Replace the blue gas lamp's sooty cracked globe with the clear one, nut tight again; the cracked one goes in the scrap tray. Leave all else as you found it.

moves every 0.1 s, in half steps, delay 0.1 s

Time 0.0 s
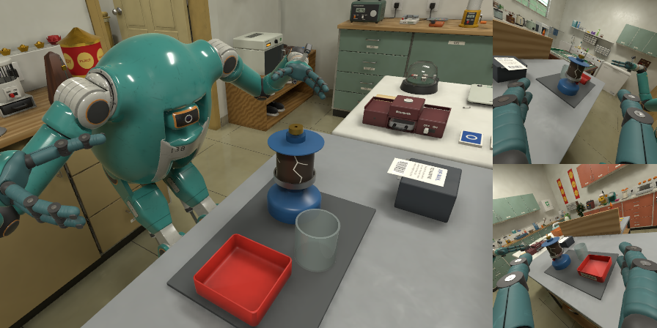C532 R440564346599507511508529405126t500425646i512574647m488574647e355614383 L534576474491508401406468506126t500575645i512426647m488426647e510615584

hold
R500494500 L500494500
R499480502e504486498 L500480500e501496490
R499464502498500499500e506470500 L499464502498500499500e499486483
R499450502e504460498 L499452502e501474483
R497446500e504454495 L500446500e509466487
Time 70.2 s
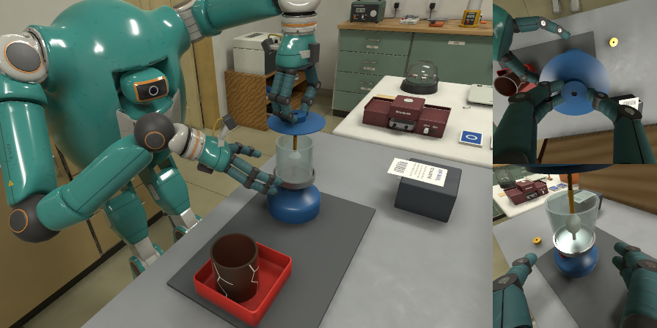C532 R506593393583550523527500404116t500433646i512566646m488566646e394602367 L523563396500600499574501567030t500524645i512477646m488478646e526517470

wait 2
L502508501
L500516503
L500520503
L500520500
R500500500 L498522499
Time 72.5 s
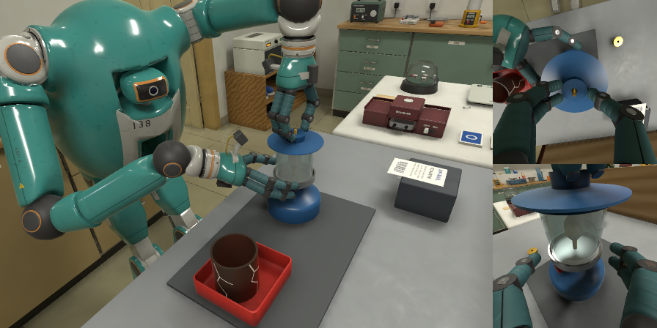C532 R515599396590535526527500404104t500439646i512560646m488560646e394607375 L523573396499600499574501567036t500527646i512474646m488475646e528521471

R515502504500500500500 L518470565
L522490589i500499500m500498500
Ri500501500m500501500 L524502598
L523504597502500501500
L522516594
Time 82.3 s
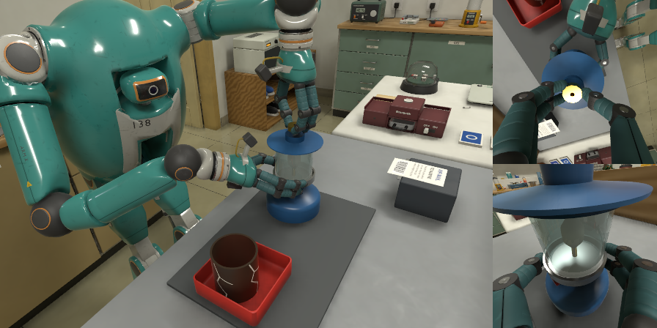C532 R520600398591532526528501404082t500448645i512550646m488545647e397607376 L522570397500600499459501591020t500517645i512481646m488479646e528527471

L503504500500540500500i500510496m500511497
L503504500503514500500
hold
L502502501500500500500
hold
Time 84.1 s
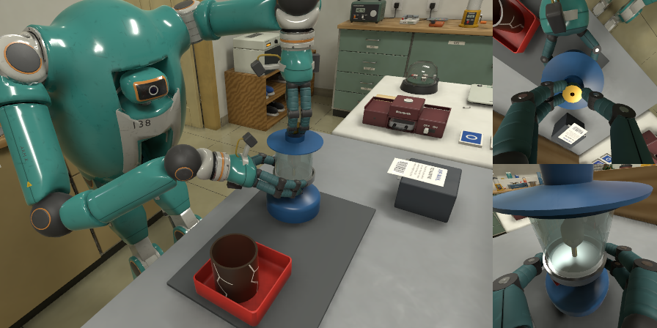C532 R520600398591532526528501404082t500448645i512550646m488545647e397607376 L522570398499600499492501600020t500517645i512481646m488479647e529527471

L502504501500484500500t500503500i500497500m500497500
L500502500500458500500t500504500i500496500m500497500
L498500499500430500500m500497500
L497500498502412501500i500497500m500499500
L497500498502404501500t500503500i500499500
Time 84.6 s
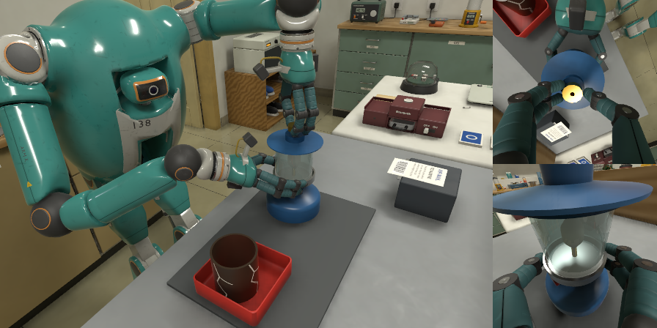C532 R520600398591532526528501404082t500448645i512550646m488545647e397607376 L522570398500600499460501592029t500522646i512476646m488475647e529527471

L497500498500400500500t500503500i500501500m500501500
L497498498500396500500
L500498497500396500500i500501501
L500500497500398500500i500500501
Rt500516500m500492499 L500502497499398502500
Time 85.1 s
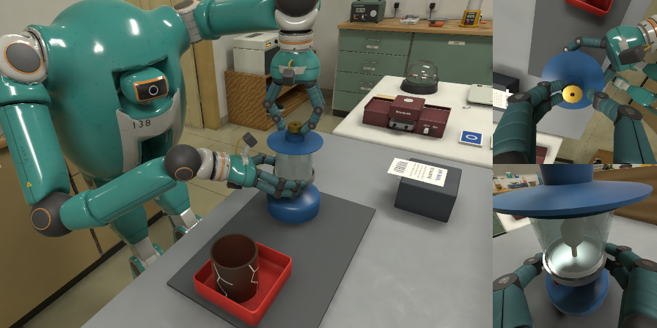C532 R520600398591532526528501404082t500448645i512550646m488545647e397607376 L521570397500600500402500522032t500525646i512476646m488475647e528526470

L501500498500396500500
L502500497500396500500
L501500496500398500500
L501500498500398500500
L503500500500398500500
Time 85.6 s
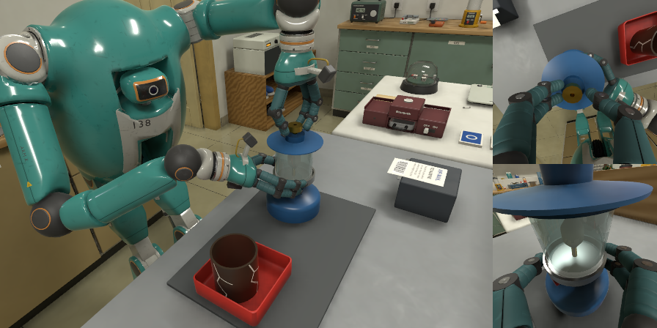C532 R520600398591532526528501404082t500448645i512550646m488545646e397607376 L522570396499600500427499432033t500525646i512476647m488475647e527526469

L503500500500396500500
L503498500500396500500
L503498500500398500500
L503500500500398500500
L503500500500398500500
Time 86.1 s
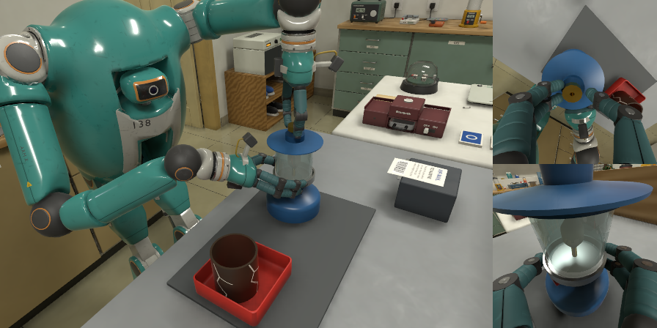C532 R520600398591532526528501404082t500448645i512550646m488545646e397607376 L522570396499600500505500400033t500525646i512476647m488475647e527525469

L503500502500396500500
L502500504500396500500
L500500503500398500500
L500500503500398500500e500488503
L500500503500396500500
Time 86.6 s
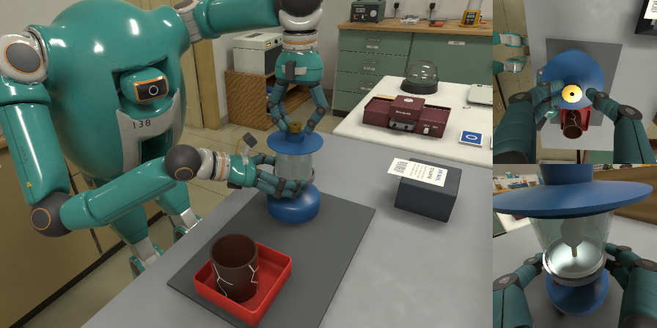C532 R520600398591532526528501404082t500448645i512550646m488545646e397607376 L523570396500600499589500455033t500525646i512476647m488475647e528524470

L499500502500398500500
L499498502500398500500
L499498502499396502500
L498500503499400502500
L498500503500414500500
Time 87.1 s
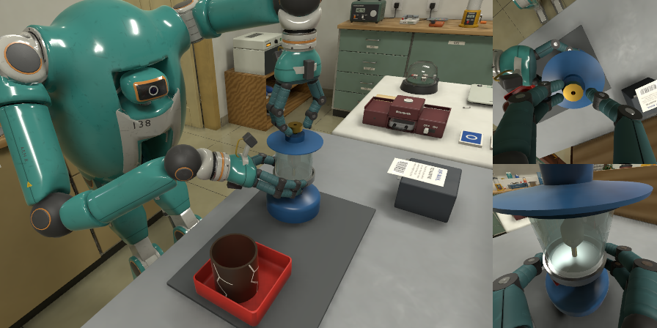C532 R520600398591532526528501404082t500448645i512550646m488545646e397607376 L523570397500600499587501549033t500525646i512476647m488475647e528522471

L499500502500434500500
L500500500500462500500
hold
hold
L500500500500500500500t500495500i500505500m500505500
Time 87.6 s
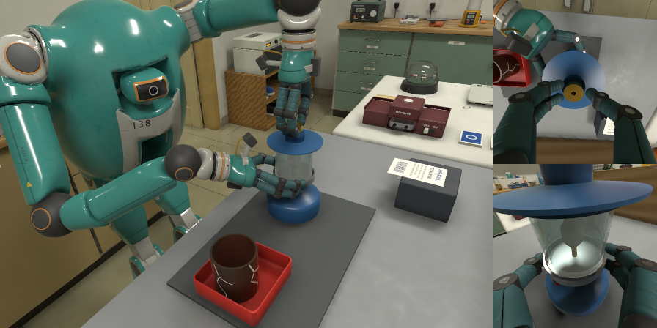C532 R520600398591532526528501404082t500448645i512550646m488545646e397607376 L523570397500600499553501585033t500525646i512476647m488475647e528521471

L499500502500492500500t500494500i500506500m500506500
L499500502500486500500m500506500
L500500500499490502500t500494500i500506500m500506500
L500500500t500498499i500502499m500502499
Lt500493497i500505498m500505498
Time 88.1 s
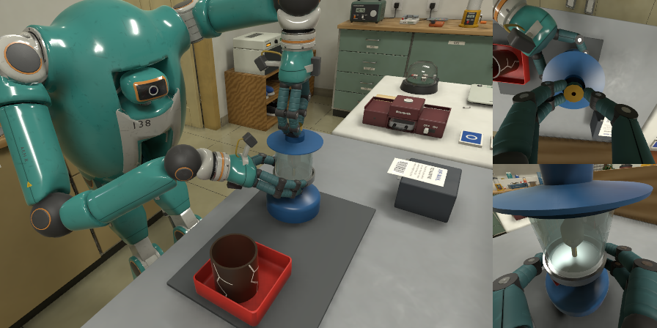C532 R520600398591532526528501404082t500448645i512550646m488545646e397607376 L522570397499600499547501588023t500520646i512481647m488480647e528521471

L500500500500504500500t500488495i500510496m500509496
L500500500501522498500t500484494i500512496m500512496
L500498500501546498500t500485494i500512496m500511496
L500498500500576500500i500512496
L500500500500598500500
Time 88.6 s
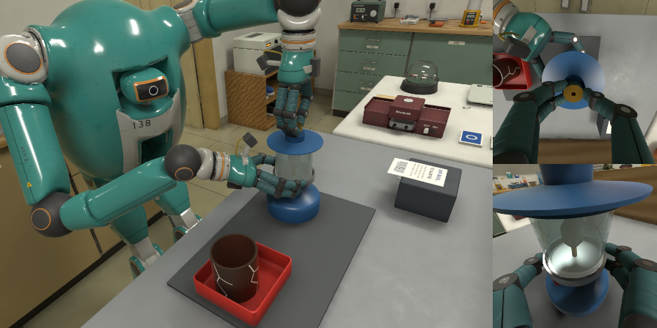C532 R520600398591532526528501404082t500448645i512550646m488545646e397607376 L523570397500600500562501579019t500518645i512482647m488482646e528521471

L500498500500606500500
L498498499500608500500
L498500499500608500500
L498500499500608500500
L498498499498608499500
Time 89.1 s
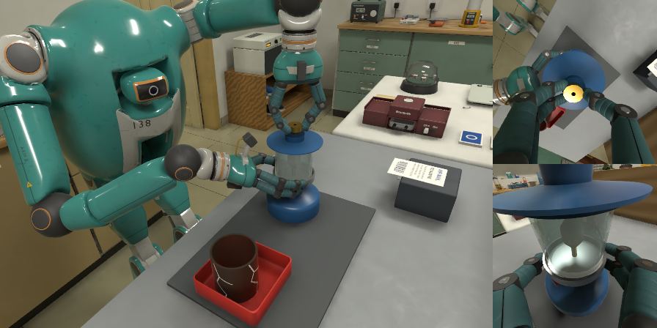C532 R520600398591532526528501404082t500448645i512550646m488545646e397607376 L523570397499600500600501494019t500518645i512482646m488482646e528523471

L500500500498608499500
L500500500500610500500
L498500499500610500500
L498500499498608499500
L499498502498608499500
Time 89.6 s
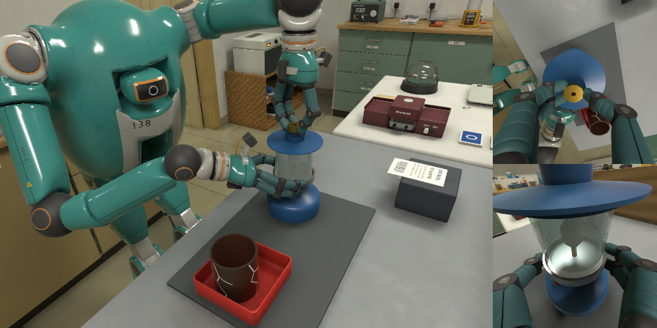C532 R520600398591532526528501404082t500448645i512550646m488545646e397607376 L522570396499600499556500417019t500518645i512482646m488482646e528524470

L499498502500608500500
L499500502501608498500
L500500500498608499500
L499500502498610499500
L499500502500610500500
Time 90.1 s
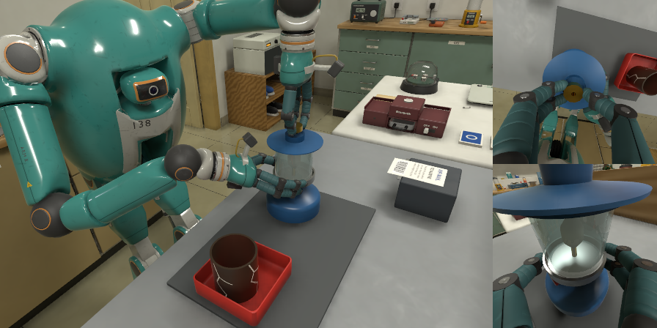C532 R520600398591532526528501404082t500448645i512550646m488545646e397607376 L522570396499600500459499409019t500518645i512482646m488482646e528525470

L500500500500608500500
L500500500500608500500
L500500503500610500500
L502500501500610500500
L502500501500608500500
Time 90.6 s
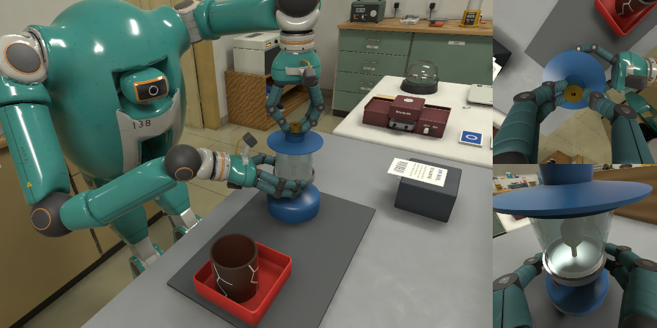C532 R520600398591532526528501404082t500448645i512550646m488545646e397607376 L522570397499600500400499498019t500518645i512482646m488482646e528526470

L500500500500608500500
L500500500500608500500
L500500500500610500500
L500500500498606499500
L500500500500590500500
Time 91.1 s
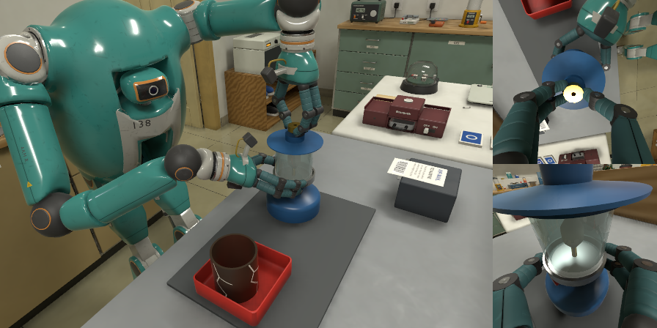C532 R520600398591532526528501404082t500448645i512550646m488545646e397607376 L522570397499600500445500584019t500518645i512482646m488482646e528527470

L500500500500570500500
L500500500500540500500
hold
hold
L498500499500498500500t500489496i500509497m500508498
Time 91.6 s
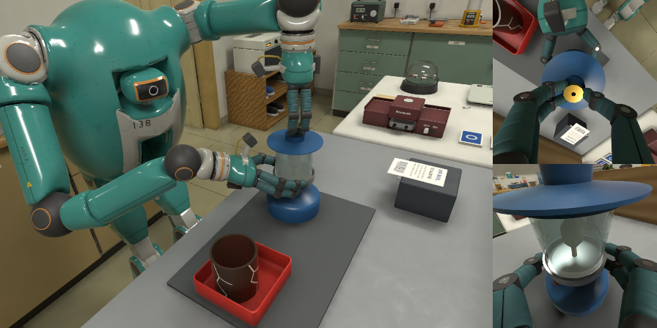C532 R520600398591532526528501404082t500448645i512550646m488545646e397607376 L522570397500600499495501600019t500518645i512482646m488482646e528527470

L498500499500496500500t500496499i500503499m500503499
L500500500500492500500t500501500i500499500m500499500
L500500500500482500500t500502500i500498500m500498500
L498500499500456500500t500503500i500497500m500497500
L498500499500430500500t500504500i500495500m500496500
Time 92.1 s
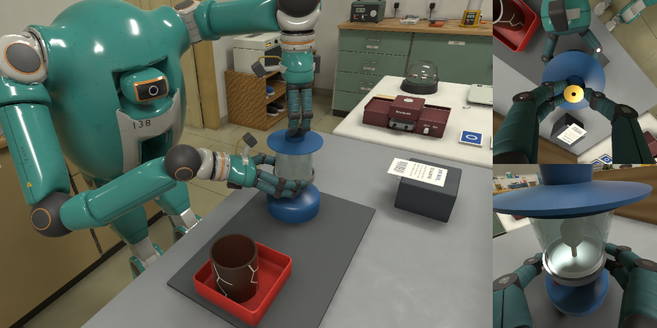C532 R520600398591532526528501404082t500448645i512550646m488545646e397607376 L522570397499600499490501600022t500520646i512481647m488481646e528527470

L498498499500412500500
L499498502499402502500m500498500
L497500500499396502500t500501500m500499500
L498500499502396501500t500501500m500499500
L500500497502396501500
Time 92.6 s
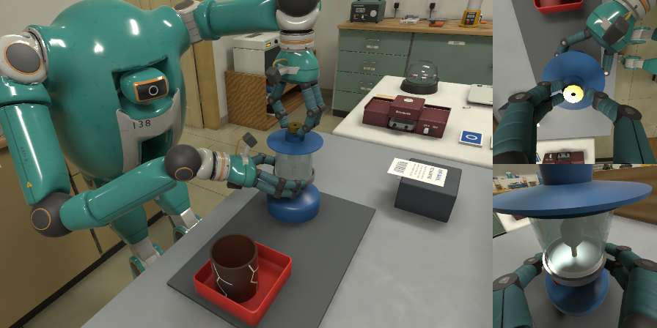C532 R520600398591532526528501404082t500448645i512550646m488545646e397607376 L522570397499600499419500559031t500524646i512476647m488477647e528527470

L500498497500396500500
L500498500500396500500
L500500500500396500500
L500500500500396500500
L500500497500396500500
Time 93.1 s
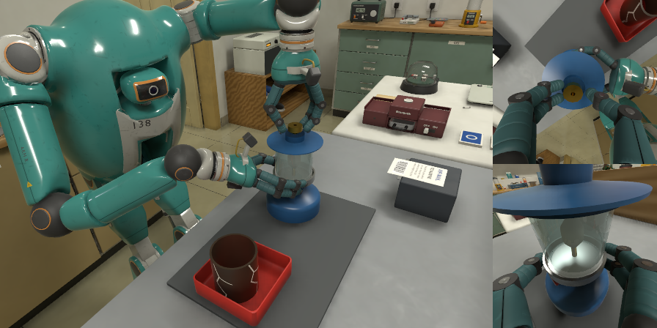C532 R520600398591532526528501404082t500448645i512550646m488545646e397607376 L522570396499600499406499467032t500525646i512476647m488476647e528526470

L501500498502396501500
L501500498502396501500
L501500498500396500500
L500500500500394500500e500490503
L502498501500396500500
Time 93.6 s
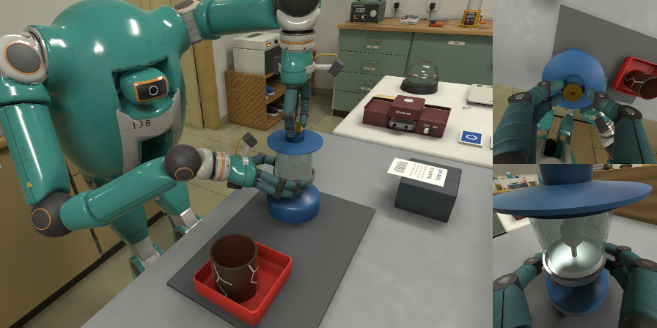C532 R520600398591532526528501404082t500448645i512550646m488545646e397607376 L522570396499600500475499403032t500525646i512476647m488476647e528526469

L503498500500398500500
L503500500500396500500
L502500501500396500500
L502498501500396500500
L502500501500396500500
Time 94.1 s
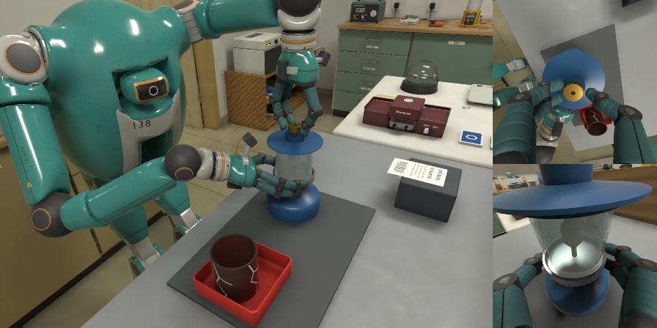C532 R520600398591532526528501404082t500448645i512550646m488545646e397607376 L522570396499600499558500419032t500525646i512476647m488476647e528524470

L502500501500396503500
L499500502500396503500
L499498502500396500500
L499498502500398500500
L500498503500396500500
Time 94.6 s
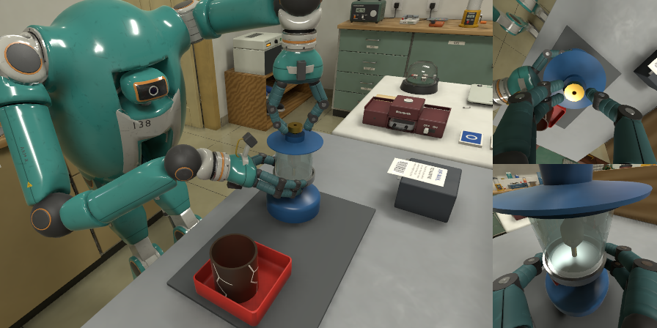C532 R520600398591532526528501404082t500448645i512550646m488545646e397607376 L522570396499600499599501512032t500525646i512476647m488476647e528523470

L500500503502398501500
L499500502502412501500
L500500500500432500500
L500500500500462500500
hold
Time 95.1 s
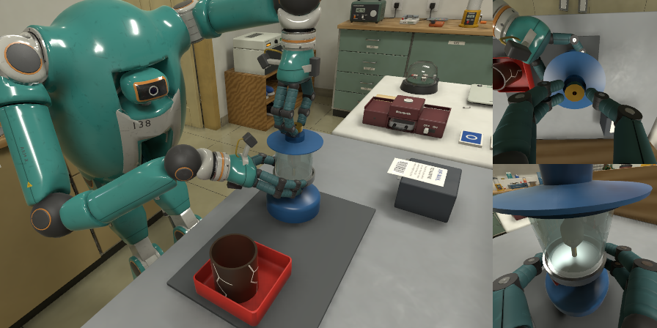C532 R520600398591532526528501404082t500448645i512550646m488545646e397607376 L522570397499600499561501579032t500525646i512476647m488476647e528521471

hold
L500500500500498500500t500495500i500504500m500504500
L499502502500490500500i500505500m500505500
L500504503500482500500t500495500i500505500
L500502503500486500500t500499500i500505500m500505500
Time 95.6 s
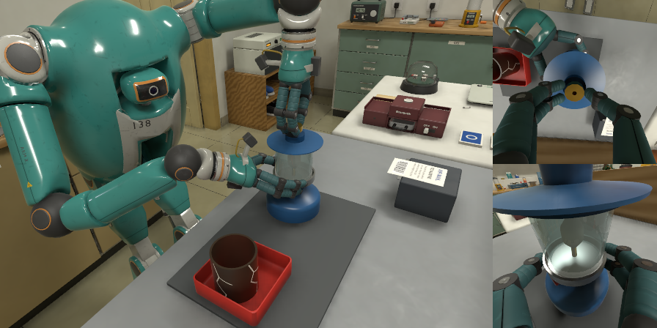C532 R520600398591532526528501404082t500448645i512550646m488545646e397607376 L522570397499600499549501587027t500522646i512478647m488478647e528521471

Li500501500m500505500
Lt500499500m500501500
L500500500500504500500t500492497i500505498m500504498
L500500500498524499500t500487495i500509497m500507497
L500500500498548499500t500488496
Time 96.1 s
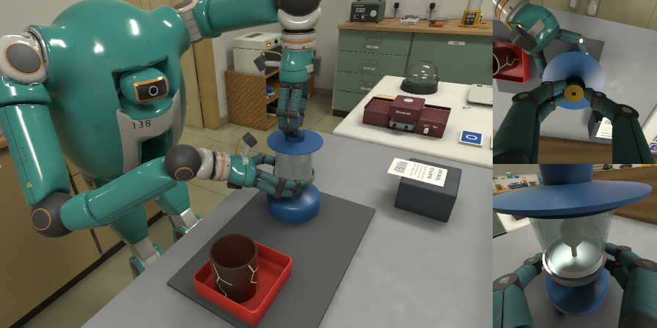C532 R520600398591532526528501404082t500448645i512550646m488545646e397607376 L522570397499600499545501589023t500520646i512480647m488481647e528521471

L500500500500574500500
L500500500501596498500t500490497m500507498
L500500500501606498500
L498500499500610500500
L498500499500610500500
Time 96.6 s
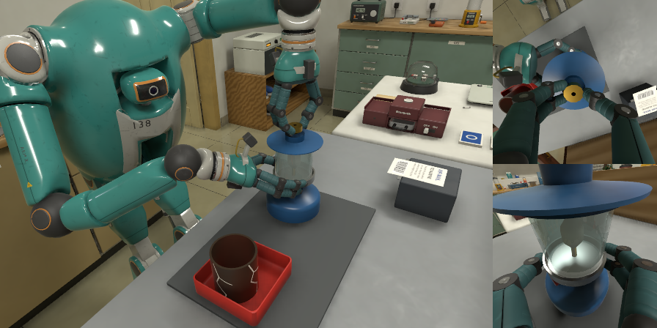C532 R520600398591532526528501404082t500448645i512550646m488545646e397607376 L523570397500600499593501537021t500519645i512481646m488482646e528523471

L500500500500610500500
L500500500498608499500t500488496i500509497m500508498
L498500499498610499500t500487495i500511497m500509497
L498500499501610498500t500486494i500511496
L498500499501608498500t500485494m500510496
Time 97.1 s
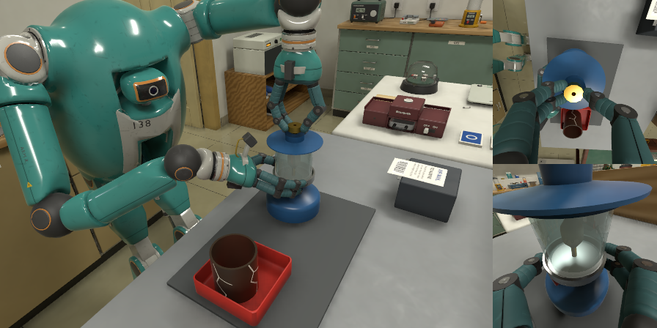C532 R520600398591532526528501404082t500448646i512550646m488544646e397607376 L522570397499600499580500439020t500519645i512481646m488482646e528524471

L498500499500608500500i500511496
L499500502500610500500
L499500502498610499500
Ri500485499 L499500502498608499500
L499500502500608500500
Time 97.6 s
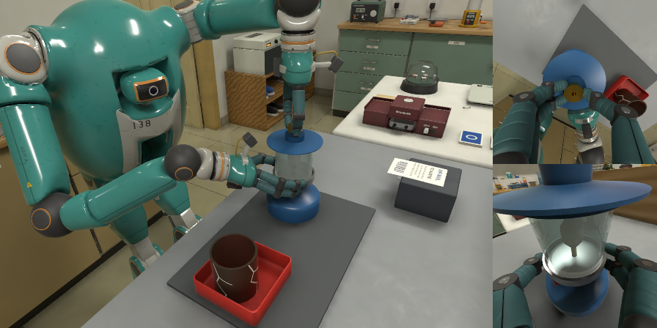C532 R520600398591532526528501404082t500448646i512550646m488544646e397607376 L522570396499600499490499401020t500519645i512482646m488483646e528525470

L499500502500608500500
L499500502500610500500
L499500502500610500500
L499500502498610499500
L499500502498610499500
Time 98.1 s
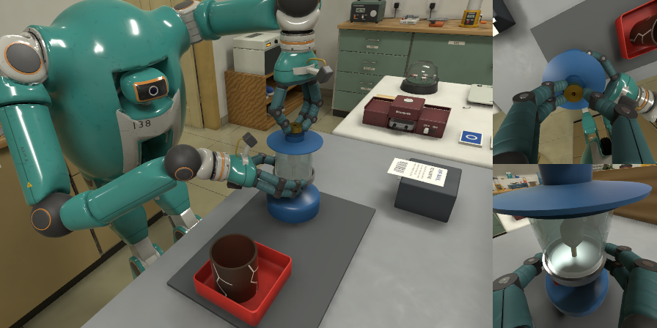C532 R520600398591532526528501404082t500448646i512550646m488544646e397607376 L522570397499600499410499457020t500519645i512481646m488483646e528526470

L500500503500608500500
L502500501501608498500
L500500500500608500500
L502500501500610500500
L502500501498610499500
